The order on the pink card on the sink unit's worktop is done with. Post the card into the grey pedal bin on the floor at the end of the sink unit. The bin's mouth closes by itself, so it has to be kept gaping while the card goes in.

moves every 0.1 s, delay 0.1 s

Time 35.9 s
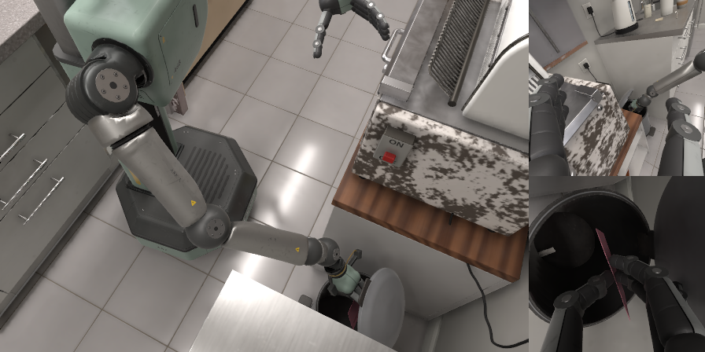C561 R572810316549581466566441453000t500488644i523500645m500504646r477580645e471711334 L548660422518526405407536492126t500576645i523426647m500426647r477426647e518683549

R499504500r500499500
R499503500t500499500i500501500r500500499
R499501501t500499500i500501500m500500499r500502499
R494498504t500497500i500503500m500502500r500501500
R487495508t500493500i500509501m500509500r500509496e490499488
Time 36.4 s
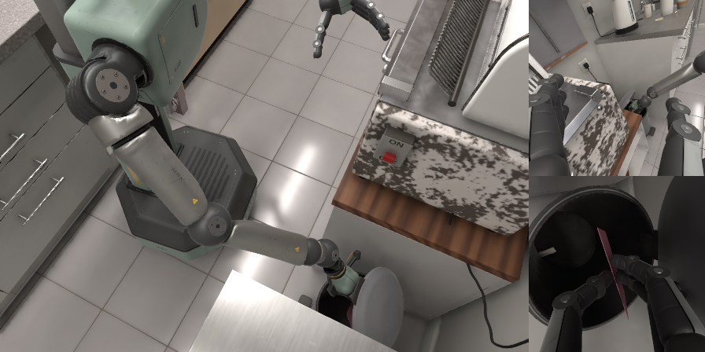C561 R571811317549581466566441453003t500486645i523502645m500506646r477578646e470711334 L548660422518526405407536492126t500576645i523426647m500426647r477426647e518683549

R476492513t500490500i500516501m500513500r500513493e479498478
R467491518499500499500t500488500i500518501m500514500r500521486
R459497522499499499500t500488500i500517501m500513500r500520485
R456504525499499499500t500488500i500514500m500513500r500517487
R457512524499499499500t500487500i500513500m500512500r500513489e475504490
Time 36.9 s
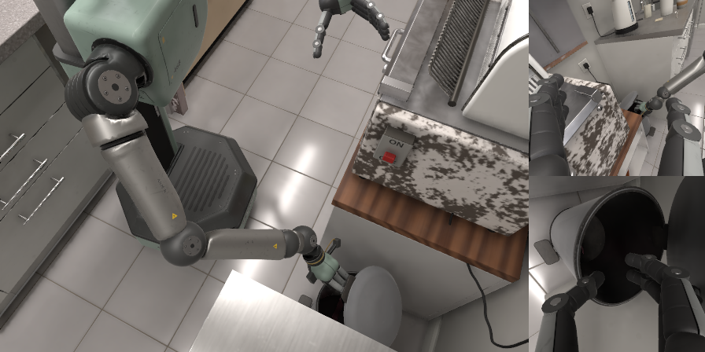C561 R552810327550580466565440455035t500471645i523524647m500524646r477600631e454712322 L548660422518526405407536492126t500576645i523426647m500426647r477426647e518684549

R460519522499499498500t500487500i500512500m500512500r500504496e482505496
R465526519499499499500t500487500i500512500m500512500e488509503
R470533517t500487500i500512500m500512500r500498502e493513511
R478536512500499499500t500487500i500512500m500512500r500499501e499515516
R482537510500498499500t500487500i500512500m500512500r500499501
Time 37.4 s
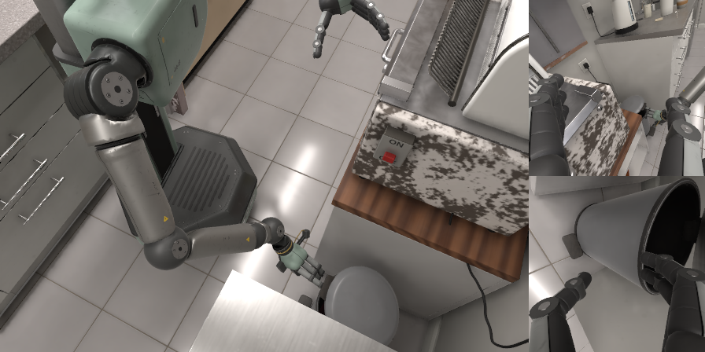C561 R535825337552579466565438456071t500453645i523541647m500542646r477603629e448717325 L548660422518526405407536492126t500576645i523426647m500426647r477426647e518683549

R486534508t500491500i500509500m500509500
R489529506500499501500t500495500i500506500
R491526504t500499500
R491522504501500501500t500501500
R482513508501499500500t500502500
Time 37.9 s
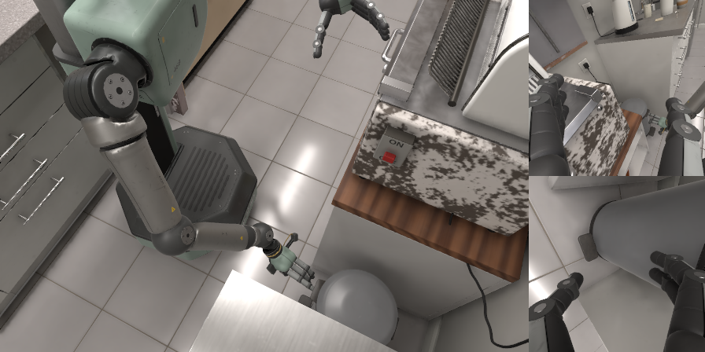C561 R528841340551580467567439457087t500446645i523551647m500550646r477602630e449725335 L548660422518526405407536492126t500576645i523426647m500426647r477426647e518683549

R473501512e489499493
R466489514500499500500
R466479516
R467474516500501500500
R471472515
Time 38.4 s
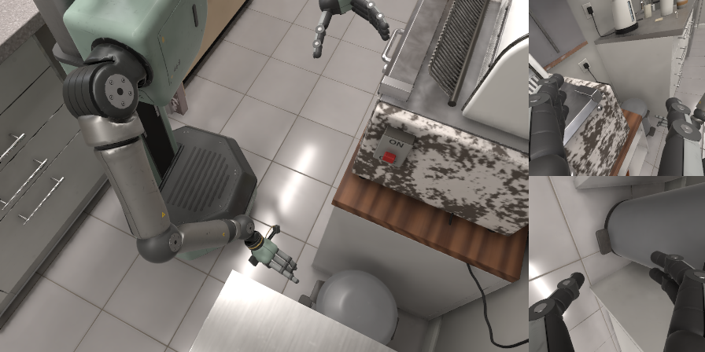C561 R512835348551580468567440457086t500447645i523551647m500550646r477602629e439721327 L548660422518526405407536492126t500576645i523426647m500426647r477426647e517683549

R479477511e493490486
R487486507
R495493503
R498497501
hold
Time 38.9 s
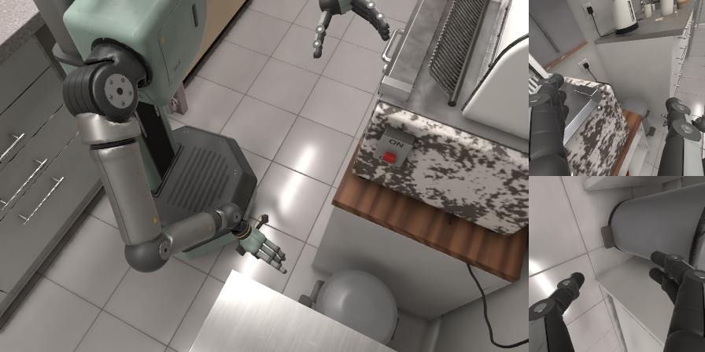C561 R505828351551580468567439457086t500447645i523551647m500550646r477602629e437718322 L548660422518526405407536492126t500576645i523426647m500426647r477426647e518684549

hold
hold
hold
hold
hold
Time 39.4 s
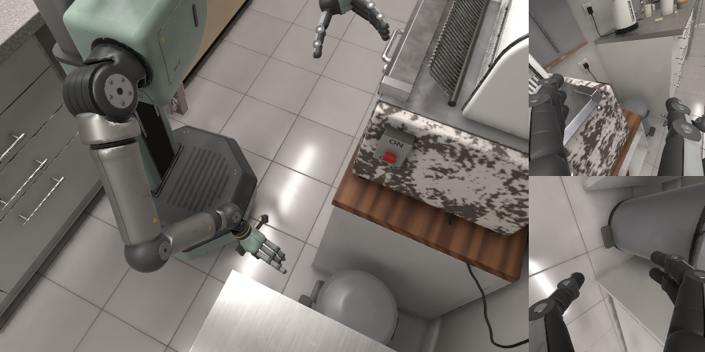C561 R505828351551580468567439457086t500447645i523551647m500550646r477602629e437718322 L548660422518526405407536492126t500576645i523426647m500426647r477426647e518683549

hold
hold
hold
hold
hold
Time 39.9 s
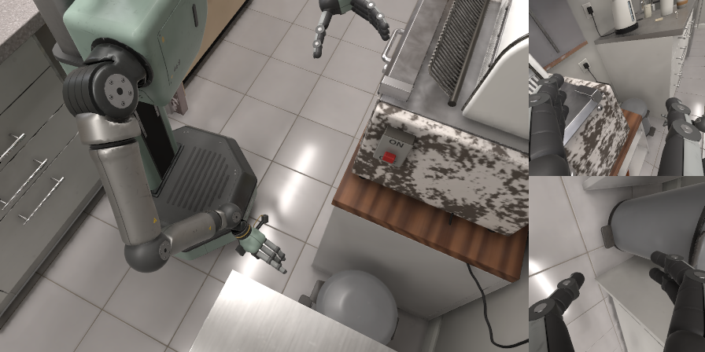C561 R505828351551580468567439457086t500447645i523551647m500550646r477602629e437718322 L548660422518526405407536492126t500576645i523426647m500426647r477426647e518683549

done
